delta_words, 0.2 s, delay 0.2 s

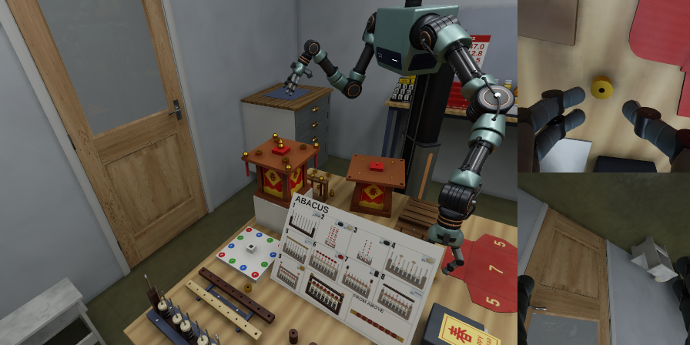R 119 417 1545, -56 83 -5, 8 0 -100, 126, tips 0 -75 146, 12 74 147, -12 74 147. L 489 746 602, -11 97 -20, 87 0 -50, 34, tips 0 26 146, 12 -25 147, -12 -25 147. Base. Camera 795, -4 52 86, 100 8 0

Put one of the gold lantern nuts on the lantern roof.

Ri500500500m500500500 L right 1 down 20 tipaway 0 close 2t500498500i500502500m500502500 B500500500
